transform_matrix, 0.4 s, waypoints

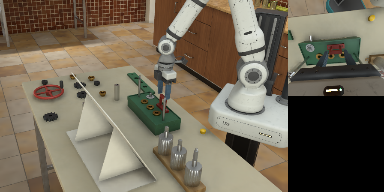R 163 -331 128, 0 0 -100, 57 82 0, 52. Base. Camera 1325 170 776, -79 -40 -47, -47 88 4
matrix: -0.820 0.573 -0.004 0.163 0.573 0.820 0.001 -0.331 0.004 -0.001 -1.000 0.128; gripper: 0.052
base: 0.000 0.000 0.000

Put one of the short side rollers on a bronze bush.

matrix: -0.820 0.573 -0.005 0.204 0.573 0.820 0.002 -0.309 0.005 -0.001 -1.000 0.197
